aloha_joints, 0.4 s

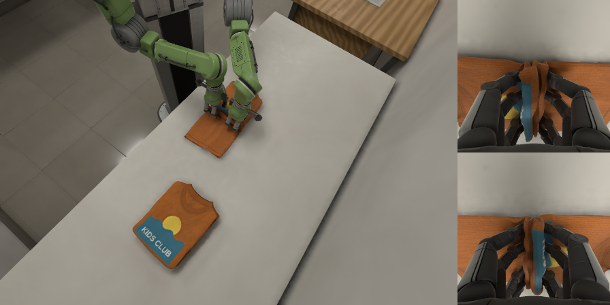R joints -37 -18 20 94 144 112 63, 330 -5 818, 5 5 -100, -46 89 2, 20, tips 18 -17 145, 18 18 146, -18 19 146, -18 -19 146. L joints -23 -9 36 64 144 114 -77, 423 41 818, -5 -1 -100, 45 -89 -1, 22, tips 18 21 146, 18 -17 146, -18 -19 146, -18 21 147. Torso joints 813. Base. Camera 776 -266 1622, -28 24 -93, 49 87 8
[-0.405, -0.152, 0.620, 1.121, 2.514, 1.998, -1.352, 0.17, 0.018, 0.021, 0.146, 0.018, -0.017, 0.146, -0.018, -0.019, 0.146, -0.018, 0.021, 0.147, -0.649, -0.316, 0.356, 1.632, 2.512, 1.955, 1.100, 0.16, 0.018, -0.017, 0.145, 0.018, 0.018, 0.146, -0.018, 0.019, 0.146, -0.018, -0.019, 0.146, 0.813, 0.000, 0.000, 0.000]

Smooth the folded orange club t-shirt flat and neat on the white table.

[-0.411, -0.138, 0.609, 1.108, 2.522, 1.989, -1.342, 0.63, 0.018, 0.047, 0.146, 0.018, -0.049, 0.146, -0.018, -0.048, 0.146, -0.018, 0.048, 0.146, -0.636, -0.317, 0.352, 1.629, 2.516, 1.946, 1.090, 0.63, 0.018, -0.049, 0.146, 0.018, 0.049, 0.146, -0.018, 0.048, 0.146, -0.018, -0.048, 0.146, 0.813, 0.000, 0.000, 0.000]
